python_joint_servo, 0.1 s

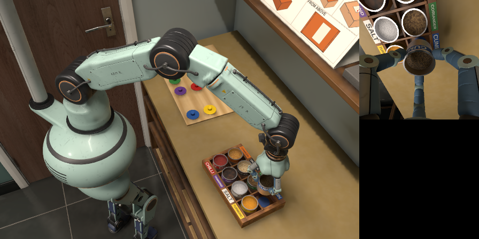R joints 76 54 70 5 56 -9, 152 -612 135, 0 1 -100, 35 -94 -1, 48, tips 0 -31 146, 27 16 146, -28 16 146. Torso joints 322. Base. Camera -448 -759 1090, 51 42 -75, 60 -80 -4
arm.servo_j([1.321, 0.944, 1.219, 0.083, 0.972, -0.152])
arm.gripper.move(0.048)
arm.move_thumb(0.000, -0.031, 0.146)
arm.move_index(0.027, 0.016, 0.146)
arm.move_middle(-0.028, 0.016, 0.146)
torso.move(0.322)
base.move(0.000, 0.000, 0.000)

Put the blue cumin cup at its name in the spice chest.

arm.servo_j([1.330, 1.002, 1.173, 0.084, 0.953, -0.122])
arm.gripper.move(0.033)
arm.move_thumb(0.000, -0.016, 0.140)
arm.move_index(0.008, 0.004, 0.138)
arm.move_middle(-0.009, 0.005, 0.138)
